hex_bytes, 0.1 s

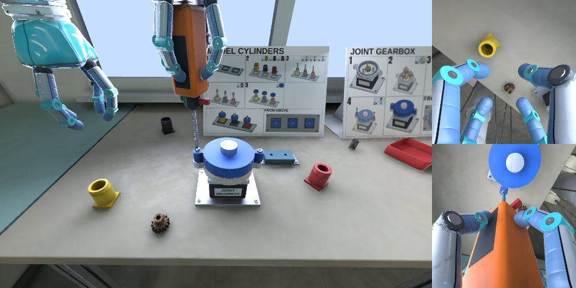R -38 49 261, 0 100 0, -43 0 -90, 35, tips 0 -24 122, 23 0 122, 0 24 122, -25 0 122. L -215 117 254, 0 100 -1, -1 1 100, 46, tips 0 30 123, 30 0 123, 0 -30 124, -30 0 123. Base. Head 0 35. Camera 1162, 0 57 82, 100 0 0

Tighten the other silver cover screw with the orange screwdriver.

800800800800800800D71800800800800800800800800800800800800800800800800800800A2A800800800800800800800800800800800800800800800800800
